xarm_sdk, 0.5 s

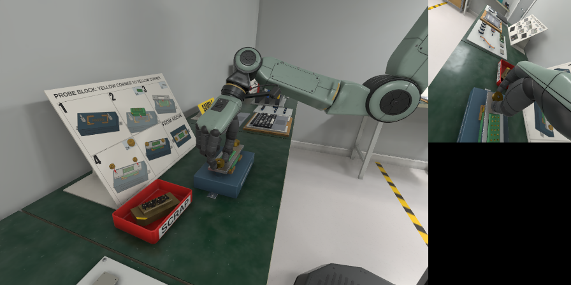R 495 306 86, 0 0 -100, 6 100 0, 14, tips 19 33 149, 20 79 150, 8 52 89, -13 49 79. Camera 206 703 353, 56 -72 -40, -78 -62 3
arm.set_servo_cartesian([494.7, 306.3, 86.4, -179.8, 0.0, 176.8])
arm.set_gripper_position(100)
arm.move_thumb(19.4, 32.9, 148.8)
arm.move_index(20.3, 79.0, 150.1)
arm.move_middle(7.8, 52.0, 89.1)
arm.move_ring(-13.2, 48.7, 79.4)

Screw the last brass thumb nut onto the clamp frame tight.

arm.set_servo_cartesian([495.0, 306.4, 85.9, -179.8, 0.0, 169.8])
arm.set_gripper_position(0)
arm.move_thumb(22.5, 62.0, 138.9)
arm.move_index(25.6, 50.3, 140.2)
arm.move_middle(7.8, 52.2, 83.8)
arm.move_ring(-13.2, 48.7, 74.0)
